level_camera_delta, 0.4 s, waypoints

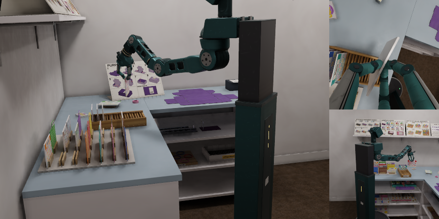R -237 345 2069, 1 94 34, 100 0 -3, 0, tips 0 -12 152, 5 3 151, -6 3 150. Base. Camera 603, -1 26 97, 100 4 0

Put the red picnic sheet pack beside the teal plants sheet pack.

R500500500500500500528t500526483i470483472m528484474 B500500601
